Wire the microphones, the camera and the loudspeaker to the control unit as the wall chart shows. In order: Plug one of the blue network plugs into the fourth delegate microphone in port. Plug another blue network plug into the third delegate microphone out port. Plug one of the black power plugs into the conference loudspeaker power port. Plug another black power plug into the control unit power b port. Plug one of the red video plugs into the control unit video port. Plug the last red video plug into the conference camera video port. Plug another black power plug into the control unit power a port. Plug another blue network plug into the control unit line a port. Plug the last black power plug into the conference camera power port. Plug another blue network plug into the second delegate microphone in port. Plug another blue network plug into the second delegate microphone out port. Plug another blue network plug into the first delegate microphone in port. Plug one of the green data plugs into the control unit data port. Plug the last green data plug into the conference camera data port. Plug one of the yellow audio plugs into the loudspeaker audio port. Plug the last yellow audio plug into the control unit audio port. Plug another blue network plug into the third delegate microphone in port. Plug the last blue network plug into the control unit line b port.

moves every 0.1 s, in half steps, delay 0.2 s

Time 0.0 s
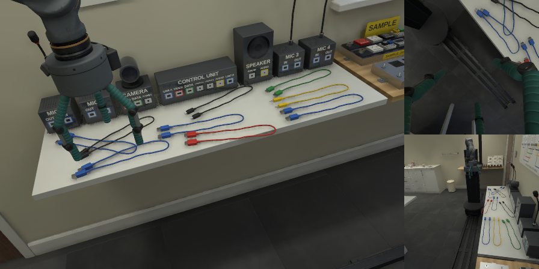C538 R443601374499600499474500596128e399503343

hold
R501500497
R505502491499502498500
R513508480497504497500
R524512463494506496500
R531516449492508497500
R537520431491510495500e513502489
R541522419490512491500e512502487
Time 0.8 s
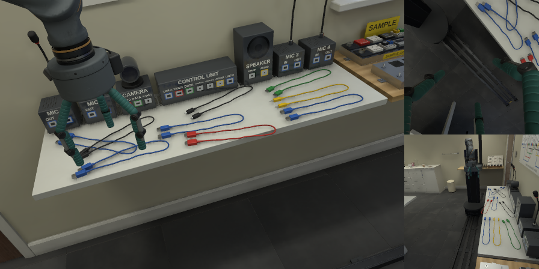C538 R448603366502600496478505597128e402503341

R540524406488514492500e516504481
R538526390486514491500e518504476
R535528378484516491500e519504471
R528530370484516491500e520506468
R517532364484516493500e518508465
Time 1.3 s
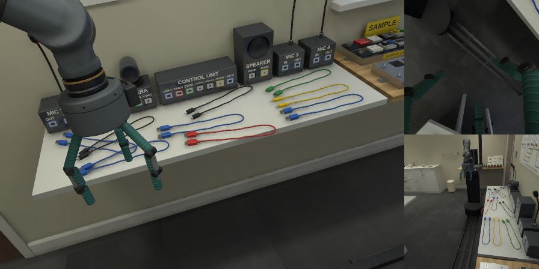C538 R457609342507599485490515598128e406504335

R506534358484516493500e516508459
R497534353486516493500e513508452
R492532350488516492500e510506444
R494532345492516486500e508508432
R497532342497518477500
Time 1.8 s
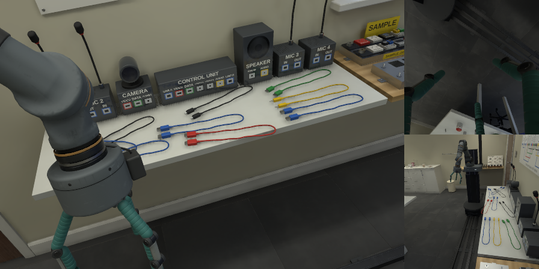C538 R460619305509596473506527596128e411506322

R494532354504518473500
R485530375512518471500
R480526407520518470500
R478520429529518469500
R476512441535518469500e465504400
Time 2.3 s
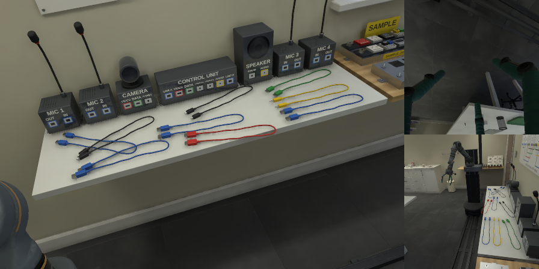C538 R457628267525594475527518595128e409509298

R474502446538518470500e456508406
R463496461542520470500e447510409
R458488469543520472500e444510413
R452482478543518474500e440510414
R447476491544514476500e437510422
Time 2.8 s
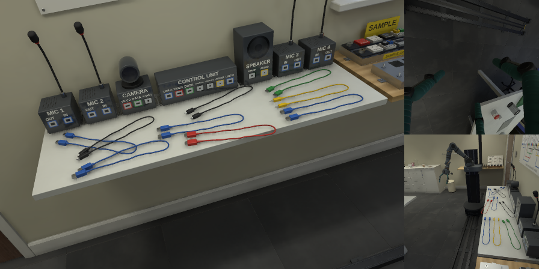C538 R450629254548588499544477587128e397511273

R438476507546512480500e434514432
R429478526547508483500e433516439
R420484547549504487500e431526441
R414488566549498489500e431530441
R421490577546494492500e435536451
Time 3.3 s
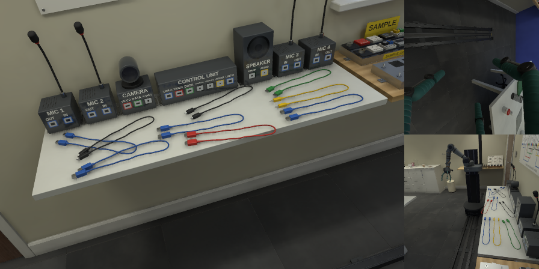C538 R433623256565572526545436563128e379515256

R432488577540492493500e445532459
R446488569535492495500e456530470
R456488556528492495500e464526480
R469488542520492496500
R481492527512494497500
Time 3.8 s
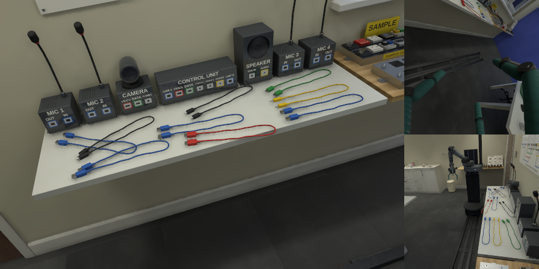C538 R413619276568550553536413534128e364523247

R490496513506496500500
hold
hold
hold
hold
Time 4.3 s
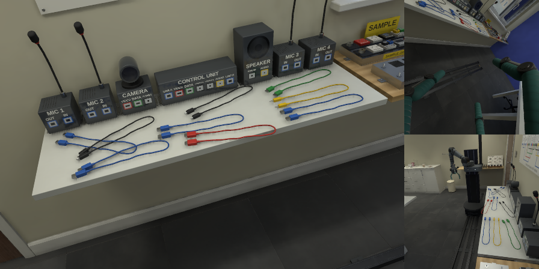C538 R410617280568545558535411530128e362525245

B503500504
B508500509
B514500514
B519500518
B523500523
